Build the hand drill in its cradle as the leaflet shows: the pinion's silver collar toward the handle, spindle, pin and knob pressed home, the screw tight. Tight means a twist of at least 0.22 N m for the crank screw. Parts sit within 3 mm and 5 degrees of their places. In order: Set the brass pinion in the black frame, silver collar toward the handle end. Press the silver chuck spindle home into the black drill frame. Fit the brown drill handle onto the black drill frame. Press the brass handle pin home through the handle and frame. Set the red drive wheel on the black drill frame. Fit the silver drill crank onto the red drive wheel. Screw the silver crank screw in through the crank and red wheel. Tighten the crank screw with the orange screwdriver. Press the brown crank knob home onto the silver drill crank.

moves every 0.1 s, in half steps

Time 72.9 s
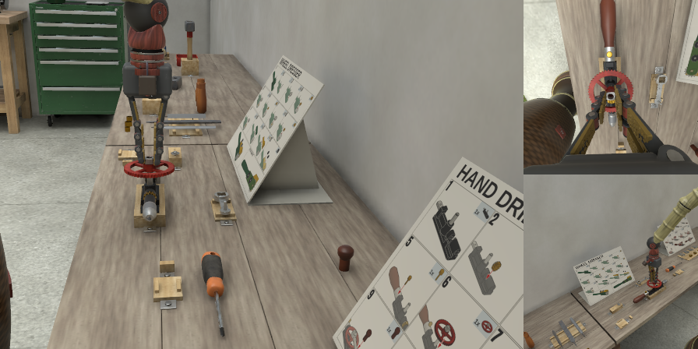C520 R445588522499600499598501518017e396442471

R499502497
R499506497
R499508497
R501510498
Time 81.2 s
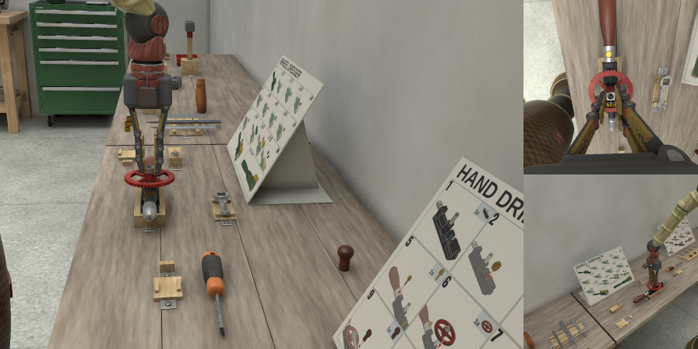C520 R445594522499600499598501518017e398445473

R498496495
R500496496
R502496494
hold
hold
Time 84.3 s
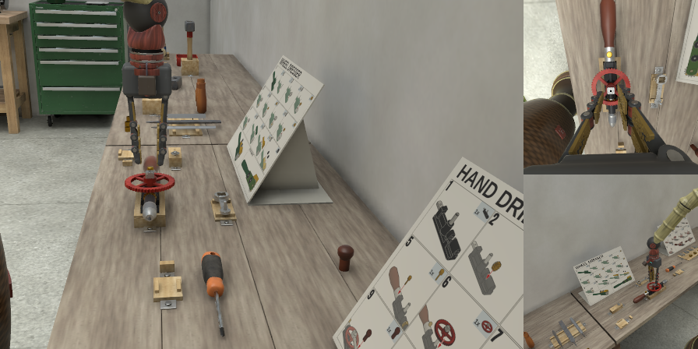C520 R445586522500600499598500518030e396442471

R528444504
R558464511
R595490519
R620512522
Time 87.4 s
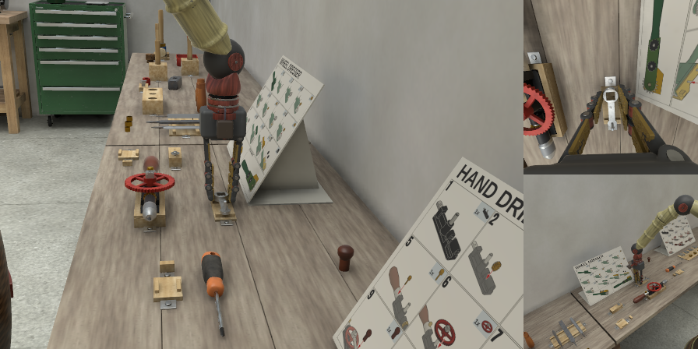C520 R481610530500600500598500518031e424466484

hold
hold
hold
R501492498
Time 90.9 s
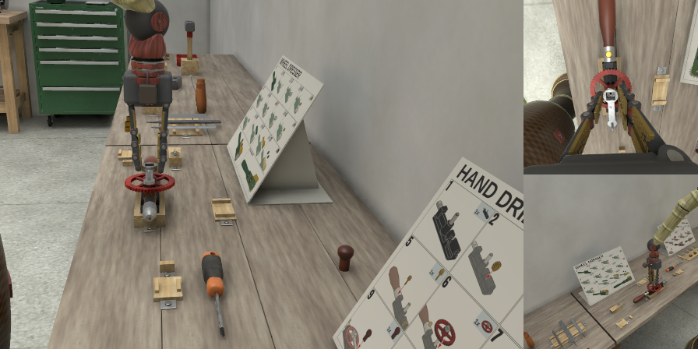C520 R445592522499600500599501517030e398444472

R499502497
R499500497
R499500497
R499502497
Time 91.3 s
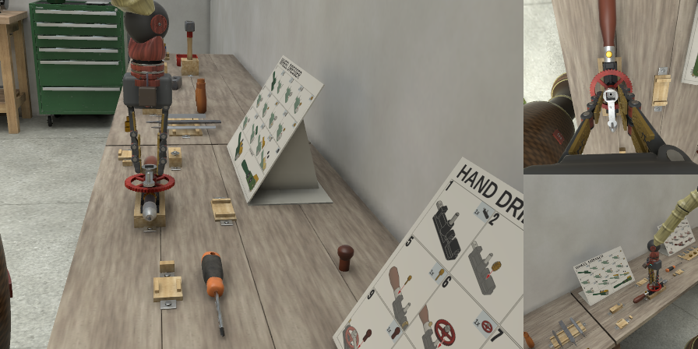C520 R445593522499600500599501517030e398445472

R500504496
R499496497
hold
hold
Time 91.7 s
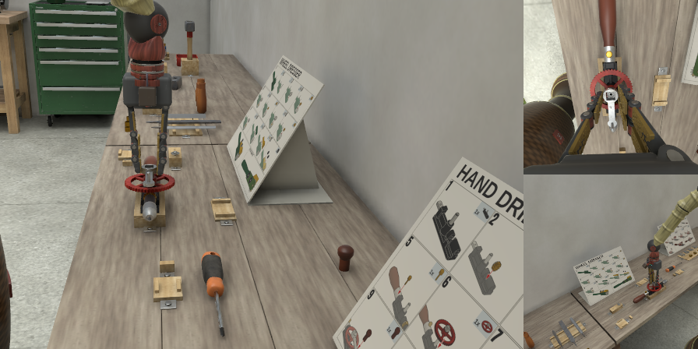C520 R445593522499600500599501517030e398445473

hold
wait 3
R500496496
hold
R499498497
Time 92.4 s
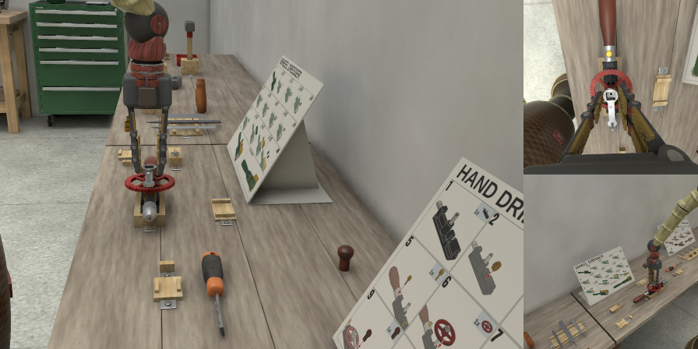C520 R445593522499600500599501517030e398445472

R498498499
hold
R500498500
hold
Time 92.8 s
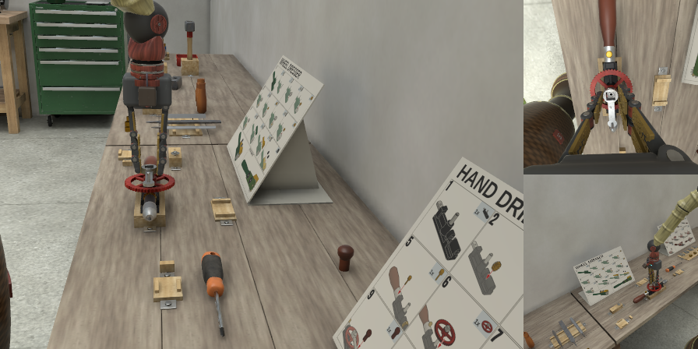C520 R445593522499600500599501517030e398445473

R501498498
R501498496
hold
R500498494
hold
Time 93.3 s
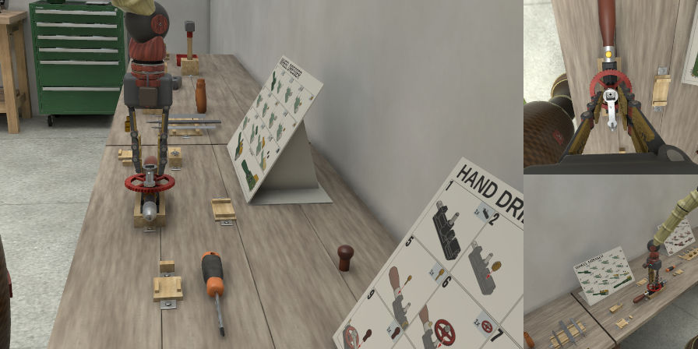C520 R445593522499600500599501517030e398445473

R498498495
hold
R497498497
R496498499
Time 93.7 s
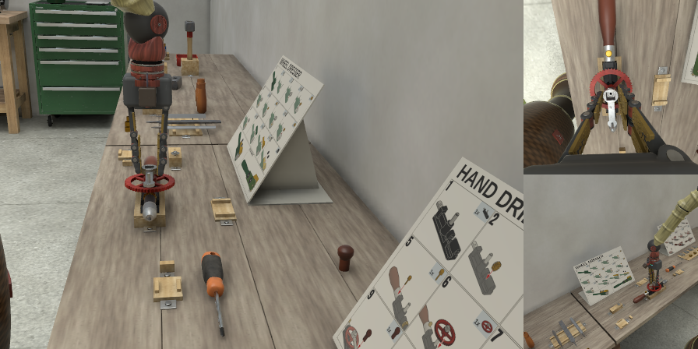C520 R445593522499600500599501517030e398445472

hold
R498500499
R501504498
R499496497
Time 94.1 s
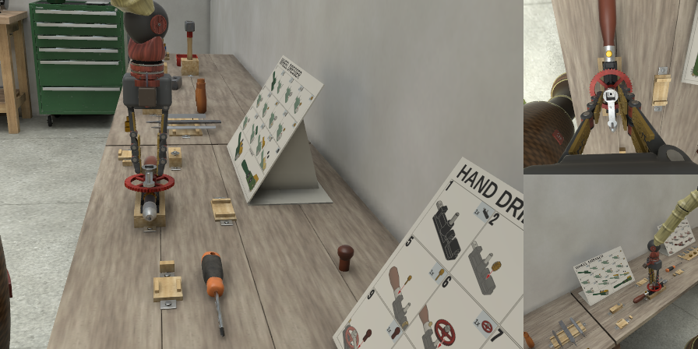C520 R445593522499600500599501517030e398445473

hold
hold
hold
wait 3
R501494498498500499500
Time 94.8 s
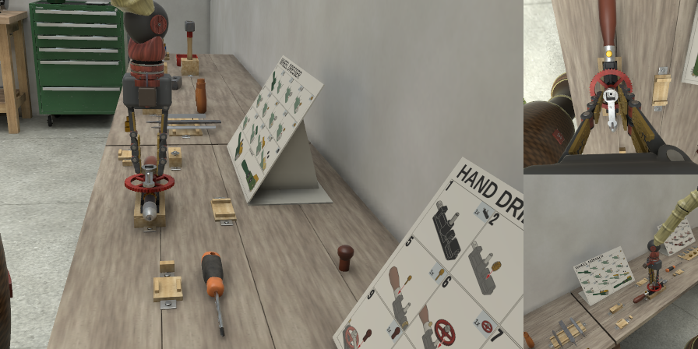C520 R445593522499600500599501517030e398445472

R501492498
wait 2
R499496497
hold
R499498497
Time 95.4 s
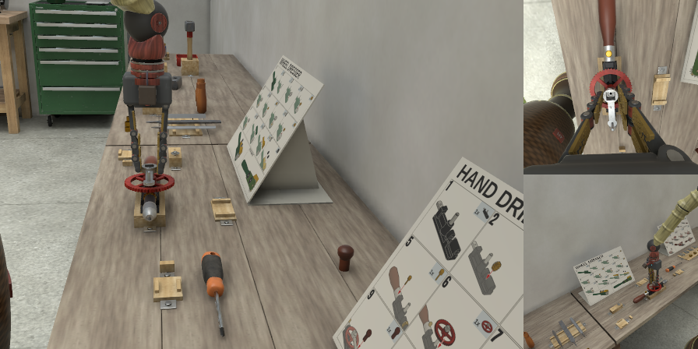C520 R445593522499600499599501517030e398444472

hold
R499500497
R499500497
R499502497
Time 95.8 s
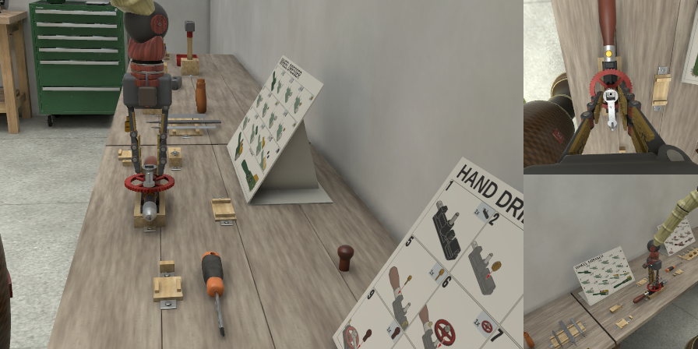C520 R445593522499600499599501517030e398445473

R499504497
R499496497
hold
hold
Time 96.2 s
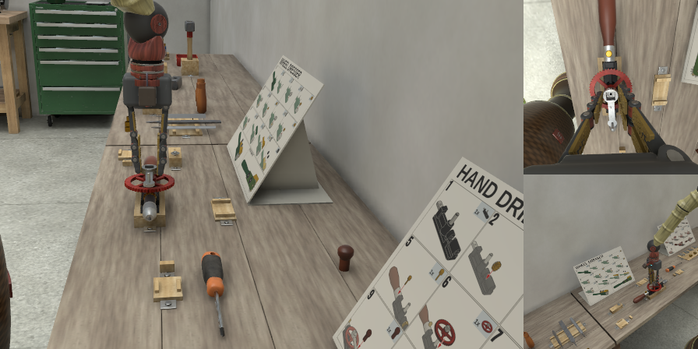C520 R445593522499600499599501517030e398445473

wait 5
R497498497
hold
hold
R498496499
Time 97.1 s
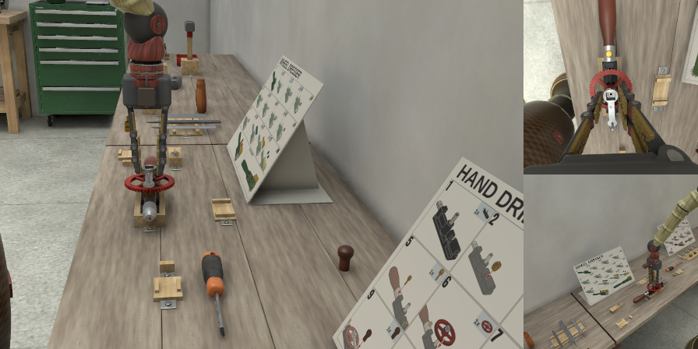C520 R445593522500600500599500517030e398445473

R500496500
hold
R501496498
R501496496
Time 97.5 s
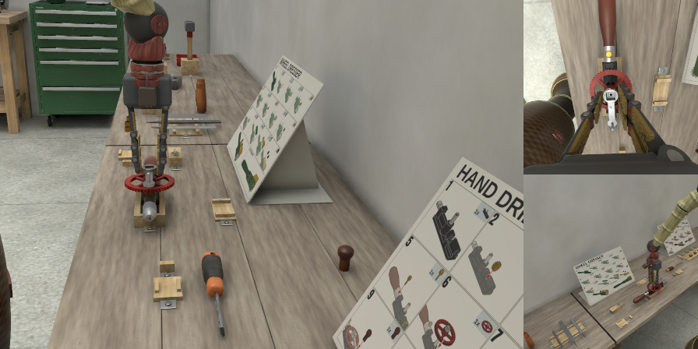C520 R445593522499600499599501517030e398445473

hold
hold
R500498496
hold
R498496495
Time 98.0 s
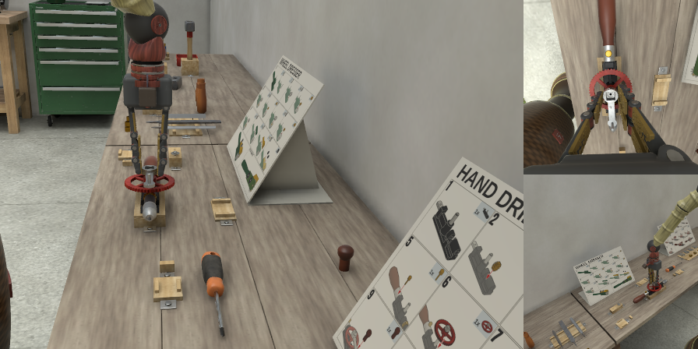C520 R445594522499600500599501517030e398445473

hold
R497496497
hold
R499498497
R499502497
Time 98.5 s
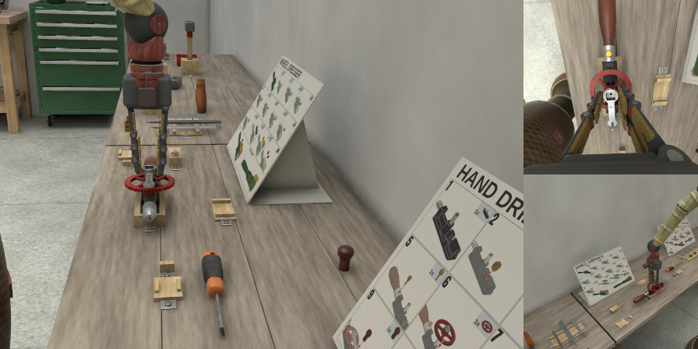C520 R445594522500600500599500517030e398445473

R499508497
R499508497
R499508497
hold
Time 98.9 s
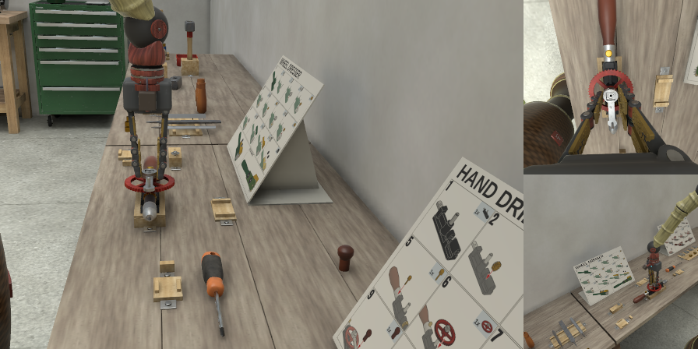C520 R445596522499600499599501517030e399446474

hold
R499496497
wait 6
R499496497500500500512
hold
hold
hold
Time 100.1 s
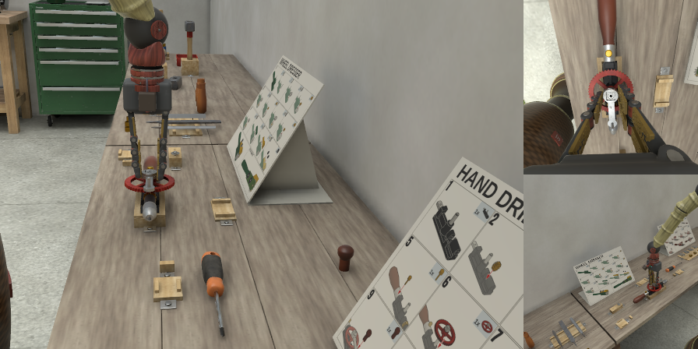C520 R445596522499600499599501517030e399446474

hold
hold
R501494498
R501474498
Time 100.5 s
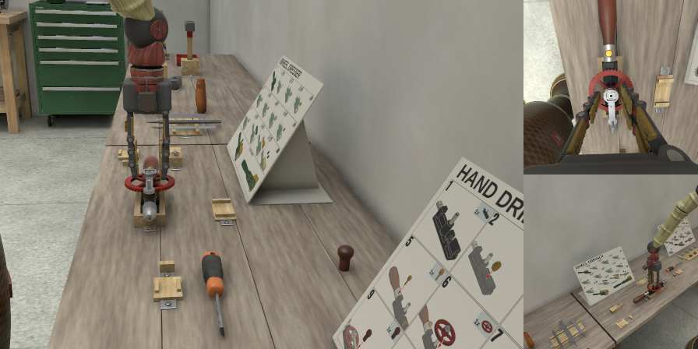C520 R445596522499600499599501517043e399446474

R501452498
R499434497
R498430499500496500474
R501446515500472500500
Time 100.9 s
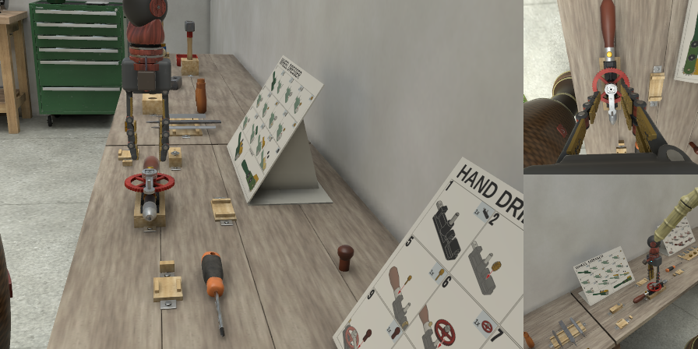C520 R445586522500600500599500517043e394440469

R502468535500444500500
R503488553499420502500
R504496562499404502500
R503498565500396500500
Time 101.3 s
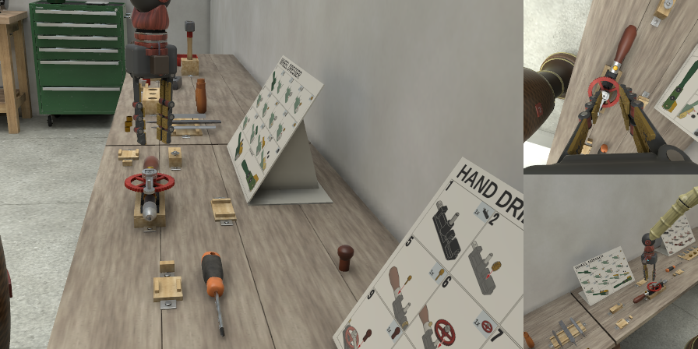C520 R445580532500600499575501566032e395442473

R502496563502396501500
R502494563504396501500
R504498563502396501500
R503498565502394501500
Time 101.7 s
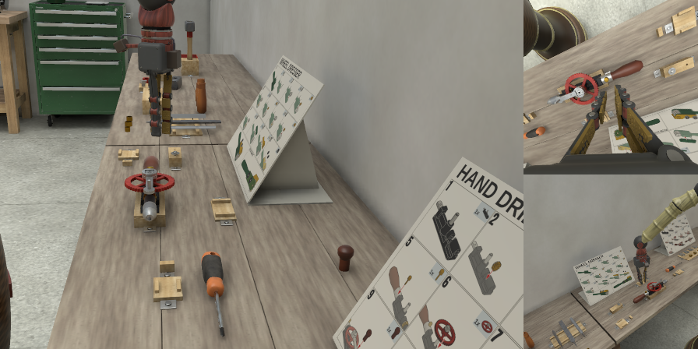C520 R446580547500600499508501600017e396446481

R503498565502394501500
R503496565502396501500
R502496563502396501500
R502496563502396501500
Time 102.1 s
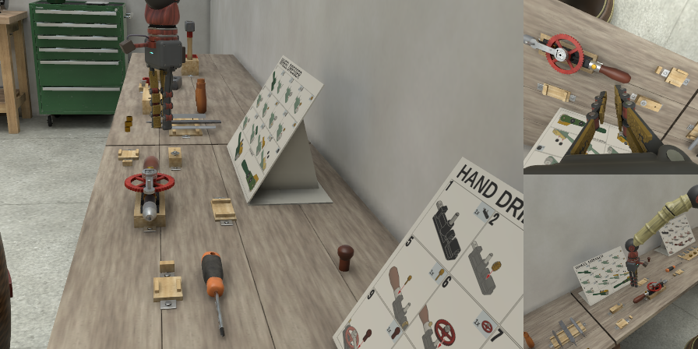C520 R446580559500600499444501583017e398451490

R503498565502394501500
R503502561502394501500
R501508558502396501500
R501514554502396501500
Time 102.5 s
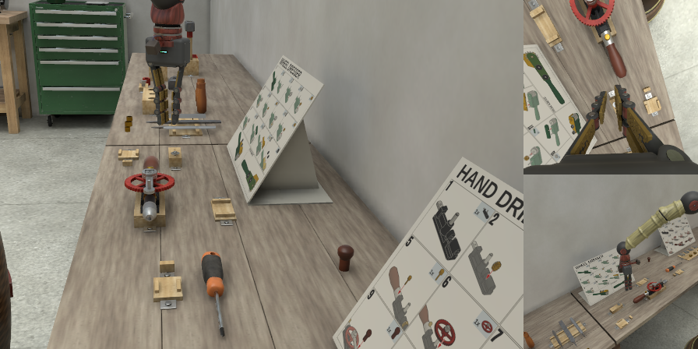C520 R447581575500600499401500511017e400457498

R500522549502396501500
R502528546502396501500
R502534539502394501500
R502542535502394501500
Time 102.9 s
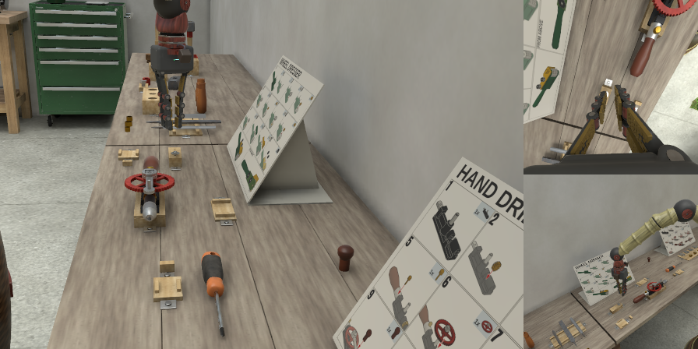C520 R447588585500600499421499439017e402465507

R499548530503398499500
R499546525503408499500
R499540519502422501500
R501526513502446501500
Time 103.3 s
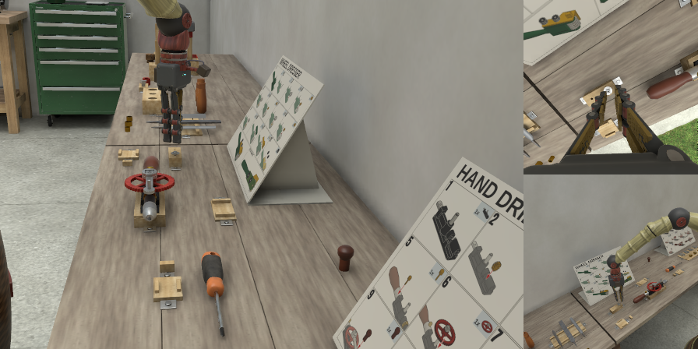C520 R447598592500600499476499403017e404474513

R500514506502466501500
R499502504503484499500
hold
hold
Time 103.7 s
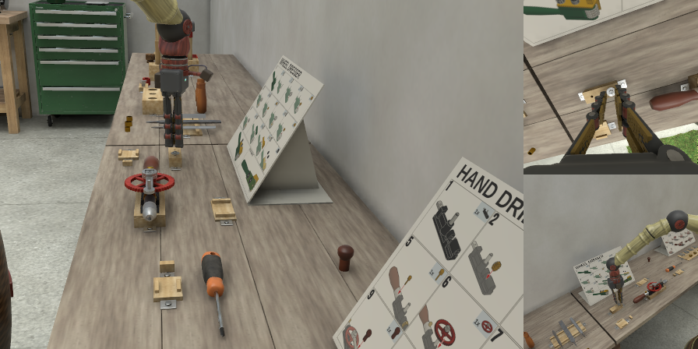C520 R447601593500600500492500400017e404476514

R500496496
hold
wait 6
R499506497
R498516499
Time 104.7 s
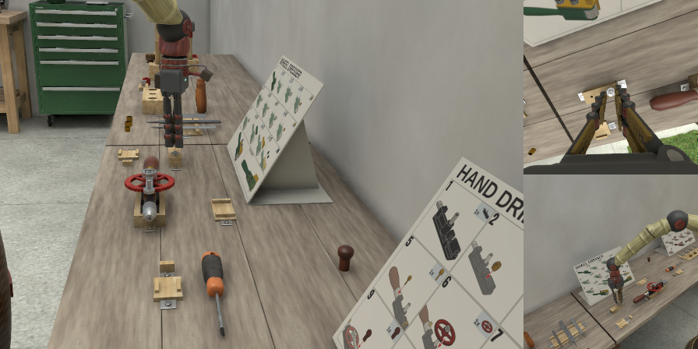C520 R447601593500600500492500400017e404476514

R496522499
R498516499
R499508497
R500502496500500500484
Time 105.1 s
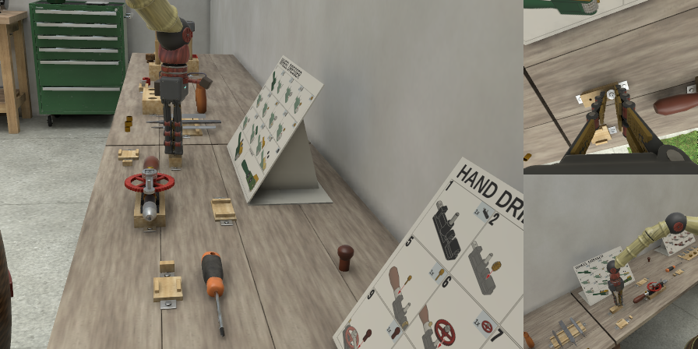C520 R447605593500600500492500400017e405478515

hold
hold
hold
hold
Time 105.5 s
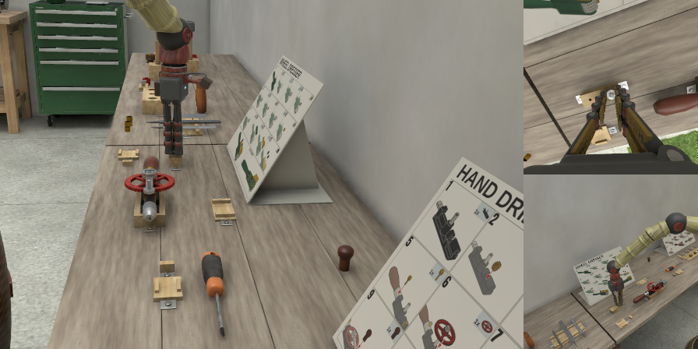C520 R447605593500600500492500400015e405478515

hold
hold
hold
hold
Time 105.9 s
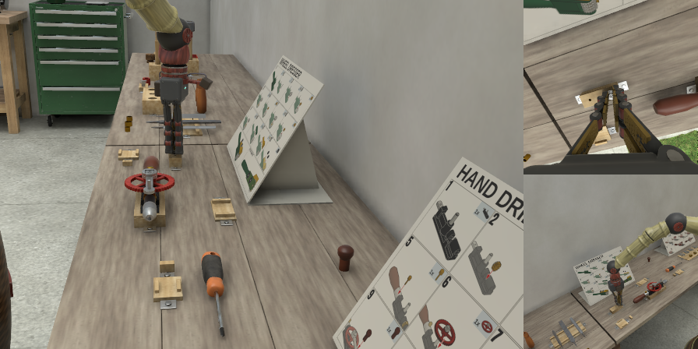C520 R447606593500600500492500400008e405478515

hold
R499494497
R499474497
R499448497
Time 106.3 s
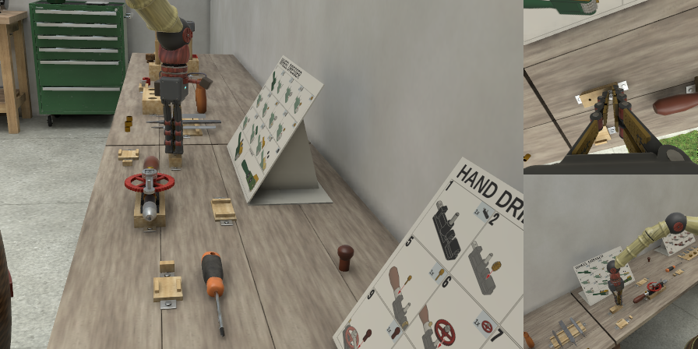C520 R447605593500600500492500400007e405478515

R499428497
R498422493
R497424473500504500500
R496432443500510500500
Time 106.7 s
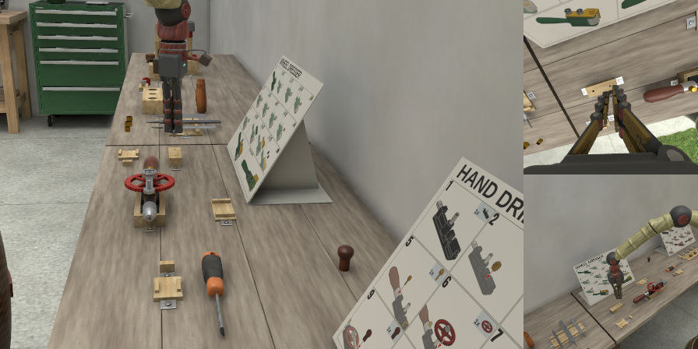C520 R447590591500600500490500400006e402468510

R492458396500514500500
R489482359499516502500
R488496341499518502500
R485496342497518501500
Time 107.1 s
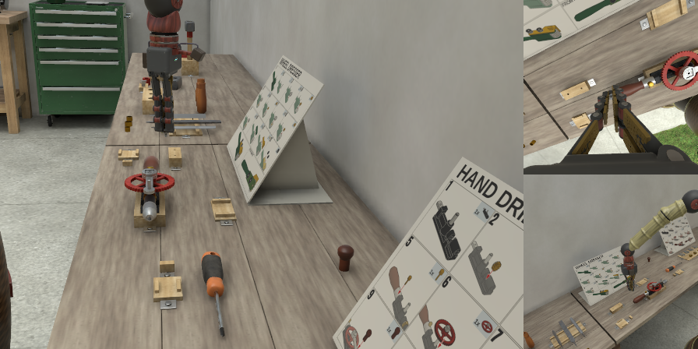C520 R445585565500600501479501402006e399453492

R486498345497518501500
R487500349497516501500
R488506367496514500500
R490510391496512499500
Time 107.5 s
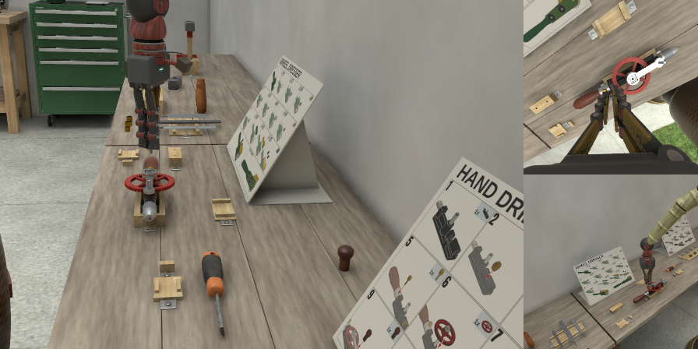C520 R443585534500600501467501405006e395443475

R495510428498508499500
R497508456498506499500
R499504480
hold
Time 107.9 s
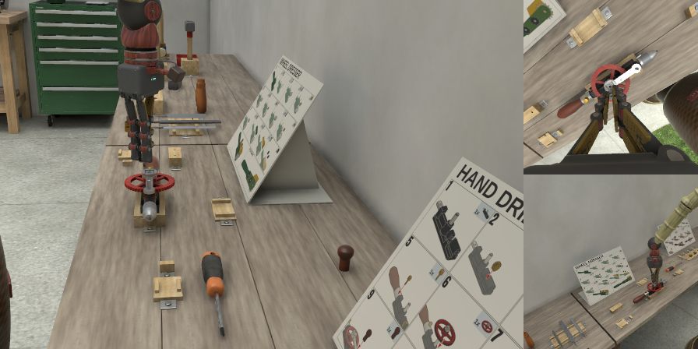C520 R442588523500600500463500407006e394442470

hold
hold
R500496496
hold
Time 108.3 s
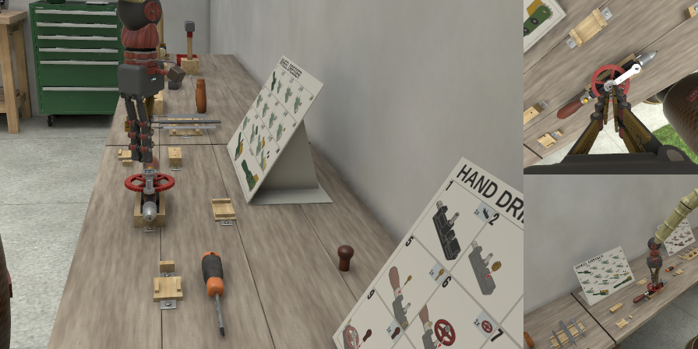C520 R442588523500600500463500407006e394442470

hold
hold
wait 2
R503498497
R506498496501500503500
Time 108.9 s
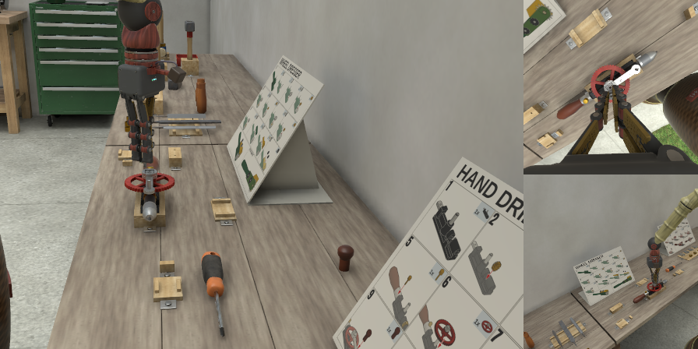C520 R442588523500600500463500407006e394442470

R508500497
R510500497
R508500497499500502500
R506500496
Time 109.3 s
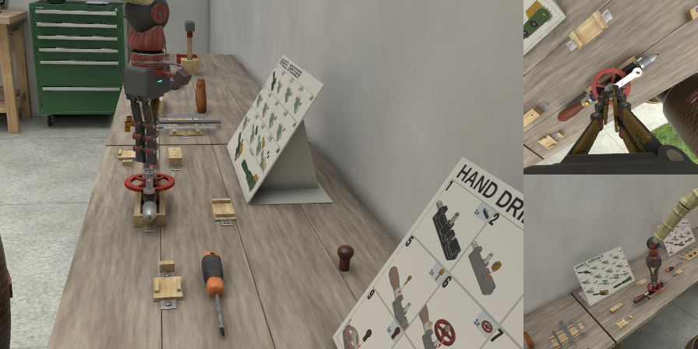C520 R444589523498600500463499407006e396443471

R504502495
R501502496
hold
R499498497
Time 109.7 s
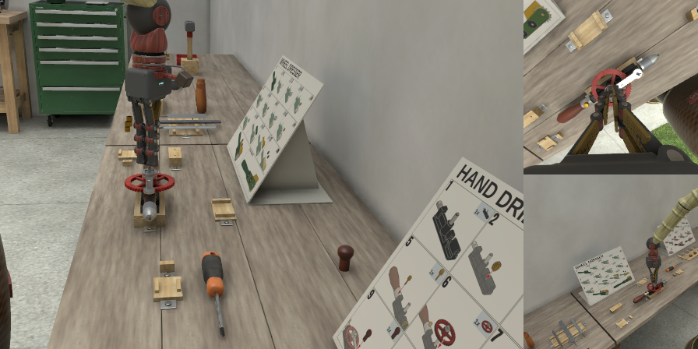C520 R445590523498600500463499407006e397443471

R499500497
R499504497
R499506497
R501506498
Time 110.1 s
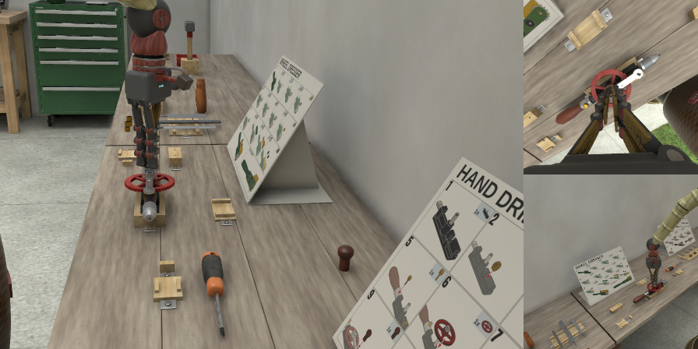C520 R445591523498600500463499407006e398444472

R501504498
R499504497
R499502497
R499496497
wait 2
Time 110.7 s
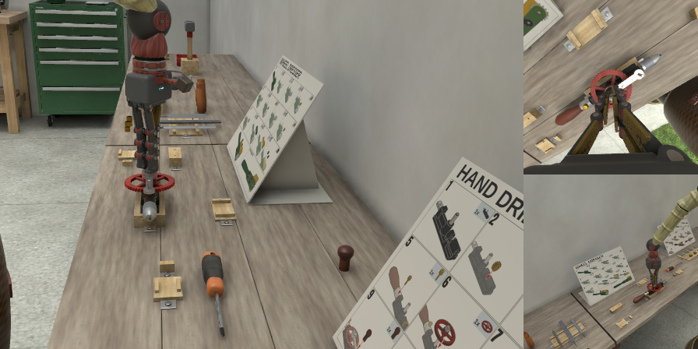C520 R445592523498600500463499407006e398444473

hold
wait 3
R499496497502508501500
R499496497500548500500
R500498496500594500500
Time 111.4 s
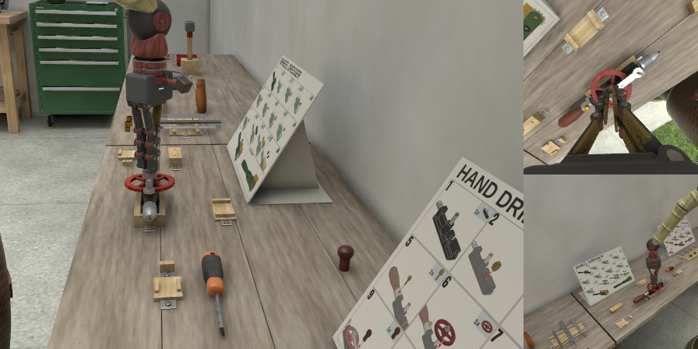C520 R445592523498600500450499413006e398444472

R500498496498618499500
R500498496497622501500
R500498496497622501500
R500498496497622501500
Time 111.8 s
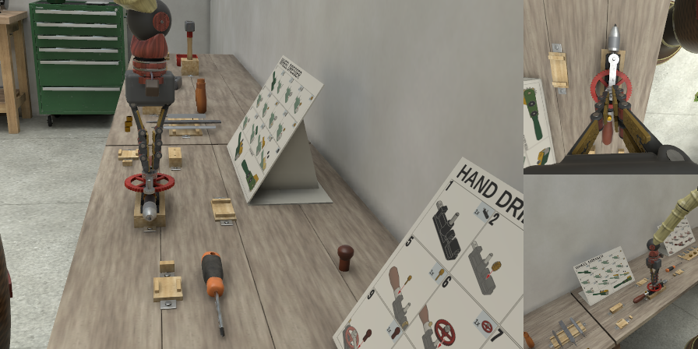C520 R445592522498600501402498483006e398444472

R497498497496622500500
R497498497496622500500
R497498497497622501500
R497498497497616501500
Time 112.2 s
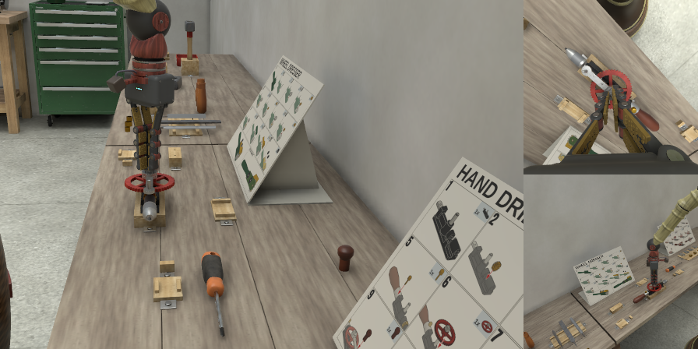C520 R445592522498600500418498557006e398444472

R499498497497588501500
R499498497498558499500
R499498497498544499500
R498498499500542500500
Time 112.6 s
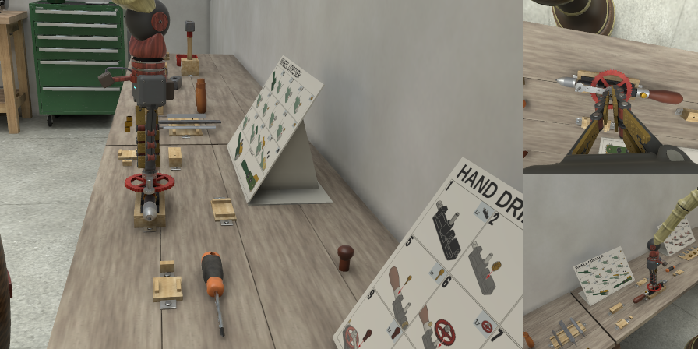C520 R445592522498600500467499594006e398444472

R498498499499540502500
R498498499499544502500
R498498499497572501500
R498498499498604499500
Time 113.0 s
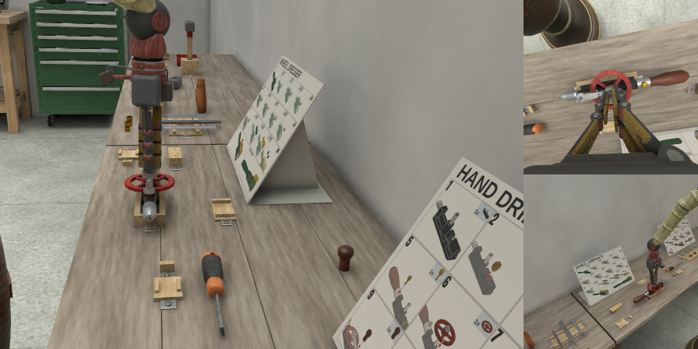C520 R445592522498600500505500600006e398444472

R498498499497620501500
R498498499497622501500
R498498499497622501500
R498498499498622499500
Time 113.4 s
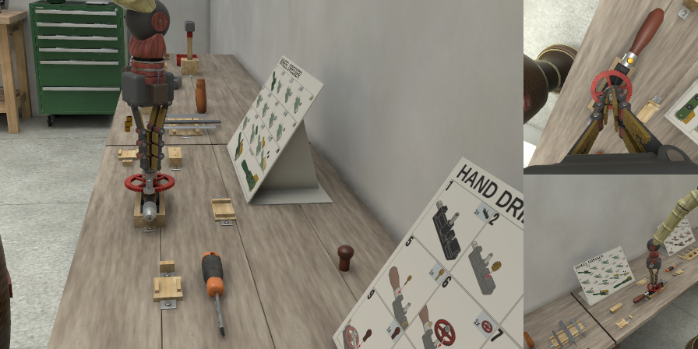C520 R444592522498600500580502560006e398444472

R500498500498622499500
R500498500497622501500
R500498500497622501500
R501498498497614501510
